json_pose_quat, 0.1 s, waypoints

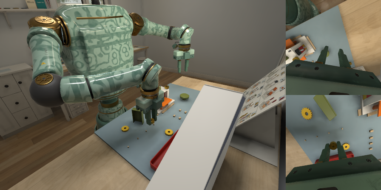R 455 -89 85, 0 2 -100, 7 100 2, 23. L 368 333 161, 1 1 -100, 58 82 1, 34. Base. Camera 739 -423 450, -61 63 -49, 74 67 -7
{"right": {"position": [0.455, -0.089, 0.085], "rotation": [0.002, 0.036, 0.999, 0.009], "gripper": 0.023}, "left": {"position": [0.368, 0.333, 0.161], "rotation": [0.004, 0.302, 0.953, 0.005], "gripper": 0.034}, "base": [0.000, 0.000, 0.000]}

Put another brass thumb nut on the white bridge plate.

{"right": {"position": [0.374, -0.014, 0.135], "rotation": [-0.002, -0.435, 0.900, 0.004], "gripper": 0.000}, "left": {"position": [0.368, 0.334, 0.162], "rotation": [0.004, 0.304, 0.953, 0.005]}}
